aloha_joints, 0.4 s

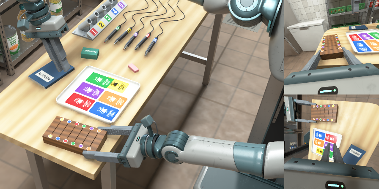R joints 43 96 -41 79 113 -98 -17, 386 -708 997, -1 33 -94, 6 -94 -33, 13. L joints 71 -22 -103 59 -108 6 6, 521 -518 881, 10 -93 -35, -99 -10 0, 88. Torso joints 673. Camera 1133 -100 1789, -66 -29 -69, -44 90 4
[1.247, -0.387, -1.800, 1.033, -1.881, 0.113, 0.102, 0.69, 0.752, 1.683, -0.717, 1.375, 1.965, -1.714, -0.296, 0.10, 0.673]

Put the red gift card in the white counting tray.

[1.245, -0.387, -1.798, 1.032, -1.884, 0.110, 0.101, 0.60, 0.770, 1.726, -0.646, 1.531, 1.833, -1.720, -0.193, 0.10, 0.673]
